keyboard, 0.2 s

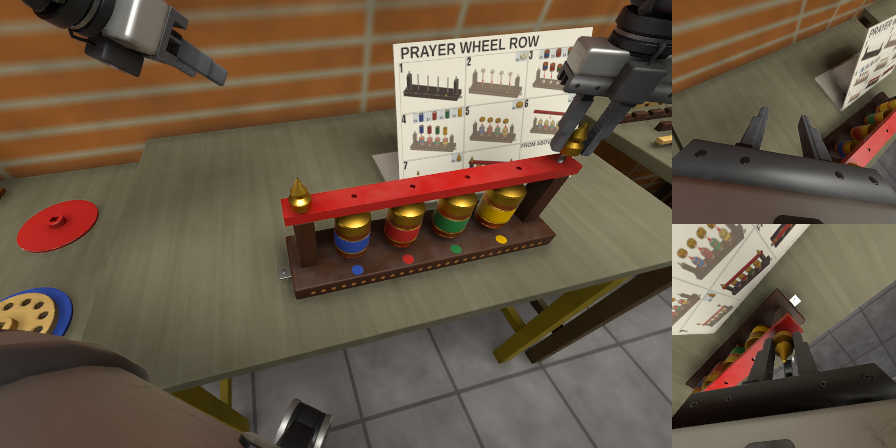R 331 230 353, 0 100 0, 96 0 -28, 26. L -172 150 395, 36 71 61, 86 1 -52, 42. Base. Head 22 49. Camera 1167, 0 75 66, 100 0 0

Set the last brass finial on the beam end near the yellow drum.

R> f6 x7
